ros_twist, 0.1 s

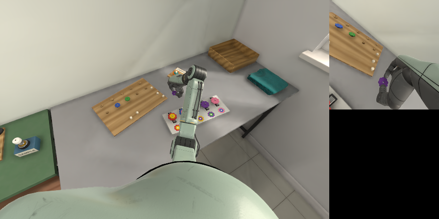R 687 224 64, 1 0 -100, 53 85 1, 13, tips 22 33 129, 23 77 131, 8 54 76, -13 51 68. Base. Head 24 54. Camera 97 30 741, 54 24 -81, 41 -91 0

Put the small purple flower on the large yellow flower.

twist: {linear: {x: 0.001, y: -0.230, z: 0.002}, angular: {x: 0.00, y: 0.01, z: 0.39}}
gripper: {position: 0.000}
thumb: {thumb_x: 0.000, thumb_y: 0.000, thumb_z: 0.000}
index: {index_x: 0.000, index_y: 0.000, index_z: 0.000}
middle: {middle_x: 0.000, middle_y: 0.000, middle_z: 0.000}
ring: {ring_x: 0.000, ring_y: 0.000, ring_z: 0.000}
cmd_vel: {linear: {x: 0.000, y: 0.000}, angular: {z: 0.00}}
head: {pan: 0.00, tilt: 0.00}
